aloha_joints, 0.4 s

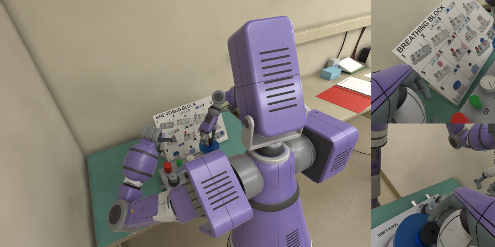R joints 95 38 -93 91 121 -68 -68, 413 -60 195, -1 0 -100, -40 92 0, 43, tips 15 18 124, 24 75 125, 6 75 125, -10 40 66. L joints 44 46 -26 122 50 -86 22, 441 182 212, 0 0 -100, -92 39 0, 19, tips 17 -23 107, 17 -70 108, 6 -44 74, -10 -40 66. Torso joints 530. Base. Camera -256 347 910, 73 -31 -61, -43 -90 -7
[0.763, 0.804, -0.459, 2.128, 0.881, -1.508, 0.377, 0.20, 0.017, -0.023, 0.107, 0.017, -0.070, 0.108, 0.006, -0.044, 0.074, -0.010, -0.040, 0.066, 1.659, 0.660, -1.626, 1.584, 2.111, -1.191, -1.194, 0.44, 0.015, 0.018, 0.124, 0.024, 0.075, 0.125, 0.006, 0.075, 0.125, -0.010, 0.040, 0.066, 0.530, 0.000, 0.000, 0.000]

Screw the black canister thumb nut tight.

[0.761, 0.803, -0.460, 2.127, 0.881, -1.506, 0.377, 0.21, 0.017, -0.022, 0.106, 0.017, -0.070, 0.108, 0.006, -0.044, 0.074, -0.010, -0.040, 0.066, 1.682, 0.394, -1.662, 1.268, 2.170, -1.649, -1.859, 0.35, 0.015, 0.023, 0.124, 0.024, 0.070, 0.125, 0.006, 0.070, 0.125, -0.010, 0.040, 0.065, 0.531, 0.000, 0.000, 0.000]
